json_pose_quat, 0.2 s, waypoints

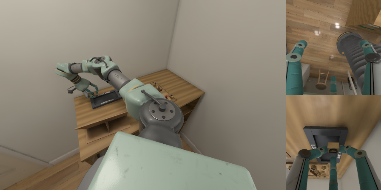R 554 -495 920, -25 -26 -93, 32 -93 17, 30, tips 0 -25 146, 21 13 147, -18 10 146. L 423 161 1089, 0 0 -100, 0 -100 0, 142, tips 0 82 147, 71 -41 147, -71 -41 147. Base. Head -74 43. Camera 50 -81 1413, 20 -70 -68, -96 -27 0
{"right": {"position": [0.554, -0.495, 0.920], "rotation": [0.109, 0.972, 0.151, -0.145], "gripper": 0.030, "thumb": [0.000, -0.025, 0.146], "index": [0.021, 0.013, 0.147], "middle": [-0.018, 0.010, 0.146]}, "left": {"position": [0.423, 0.161, 1.089], "rotation": [0.001, -1.000, 0.000, 0.001], "gripper": 0.142, "thumb": [0.000, 0.082, 0.147], "index": [0.071, -0.041, 0.147], "middle": [-0.071, -0.041, 0.147]}, "base": [0.000, 0.000, 0.000], "head": [-1.292, 0.751]}

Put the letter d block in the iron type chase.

{"right": {"position": [0.555, -0.495, 0.916], "rotation": [0.109, 0.972, 0.152, -0.144], "gripper": 0.015, "thumb": [0.000, -0.022, 0.146], "index": [0.018, 0.009, 0.145], "middle": [-0.017, 0.010, 0.145]}, "left": {"position": [0.423, 0.161, 1.088], "rotation": [0.000, -1.000, 0.000, 0.000]}}
